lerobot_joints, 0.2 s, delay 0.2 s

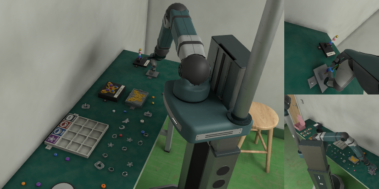R joints 97 71 80 -11 0, -6 -659 44, 0 -5 -100, -12 -99 5, 6, tips 18 30 106, 19 58 108, 6 43 70. Torso joints 777. Base. Camera 540 905 1083, -24 -76 -60, -96 26 6
{"j1.pos": 97.0, "j2.pos": 70.6, "j3.pos": 80.2, "j4.pos": -10.6, "j5.pos": 0.2, "grip.pos": 6, "thumb_x.pos": 17.8, "thumb_y.pos": 29.8, "thumb_z.pos": 106.0, "index_x.pos": 19.0, "index_y.pos": 58.1, "index_z.pos": 107.6, "middle_x.pos": 6.4, "middle_y.pos": 43.1, "middle_z.pos": 70.1, "t1.pos": 776.5, "forward.pos": 0.0, "left.pos": 0.0, "turn_left.pos": 0.0}

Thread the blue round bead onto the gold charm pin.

{"j1.pos": 97.0, "j2.pos": 70.6, "j3.pos": 80.2, "j4.pos": -10.6, "j5.pos": 0.2, "grip.pos": 5, "thumb_x.pos": 17.8, "thumb_y.pos": 30.1, "thumb_z.pos": 105.7, "index_x.pos": 19.2, "index_y.pos": 56.6, "index_z.pos": 106.9, "middle_x.pos": 6.3, "middle_y.pos": 43.1, "middle_z.pos": 70.9, "t1.pos": 776.6, "forward.pos": 0.0, "left.pos": 0.0, "turn_left.pos": 0.0}
